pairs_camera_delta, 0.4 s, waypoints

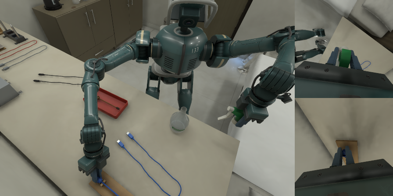R -202 317 602, -4 93 38, 50 -31 81, 11. L 350 83 576, -2 63 78, -23 76 -61, 33. Base. Camera 704, 3 -63 -77

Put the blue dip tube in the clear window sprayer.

R: position x=+31 y=-50 z=-32 rotation rx=-0.9 ry=+5.5 rz=-3.4 grip=-5 | L: position x=+0 y=+0 z=+0 grip=-33 | base forward=+0 left=+0 turn_left=+0.0
